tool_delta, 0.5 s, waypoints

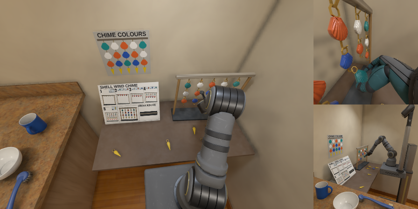R 355 624 575, -3 69 72, 100 0 3, 23, tips 12 15 104, 12 63 105, 6 37 58. Base. Head -7 49. Camera 820, 0 75 66, 100 0 0

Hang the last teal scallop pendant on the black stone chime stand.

R497500523499501499485t500505499i501495499m500500500 B500500500
